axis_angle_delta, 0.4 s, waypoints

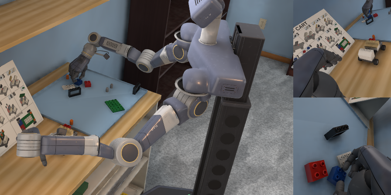R 598 -403 22, 17 -6 -98, 44 90 3, 13, tips 17 27 106, 17 67 108, 7 44 74, -10 40 66, -21 39 59. L 583 336 170, -11 -33 -94, -50 83 -24, 96, tips 15 12 123, 21 -106 124, 4 -106 125, -13 -107 122, -28 -104 102. Base. Camera 258 1388 1098, -1 -85 -53, -99 -5 11

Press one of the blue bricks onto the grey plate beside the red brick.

right position: 0.0 0.0 -0.2; rotation: -0.65 -0.68 0.34 0.1; gripper: 0.9; thumb: 0.1 0.4 0.0; index: 0.1 -0.5 -0.1; middle: 0.0 0.0 0.0; ring: 0.0 0.0 0.0; little: 0.0 0.0 0.0
left position: 0.0 0.0 0.0
base: 0.0 0.0 0.0
